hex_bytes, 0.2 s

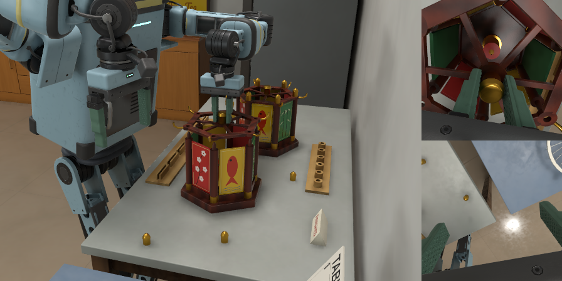R -161 318 748, 0 100 0, -52 0 -85, 110. L 34 449 1136, 1 100 -2, -94 2 33, 27. Base. Camera 690, 0 42 91, 100 0 0

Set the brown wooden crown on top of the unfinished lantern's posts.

8008008008008008000007FC7F6842800800800FF5800800800
